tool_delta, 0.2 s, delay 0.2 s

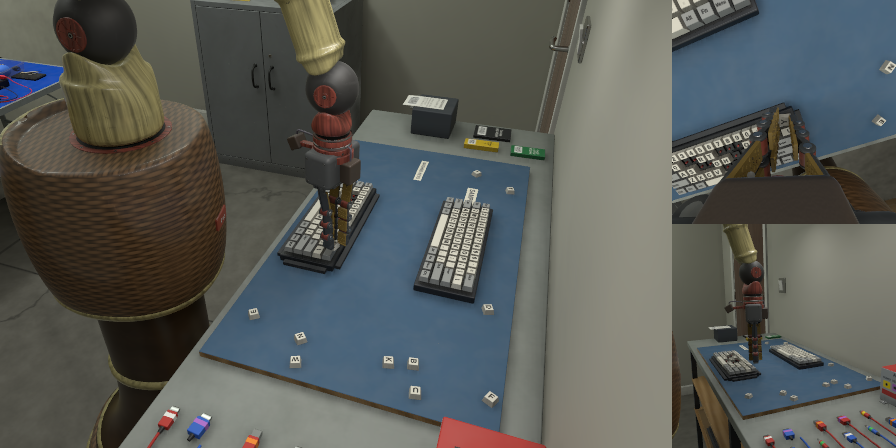R -5 575 790, 0 100 -1, -60 -1 -80, 14. Base. Camera 657, 0 57 82, 100 0 0

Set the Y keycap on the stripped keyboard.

R457423501501499588495 B500500500
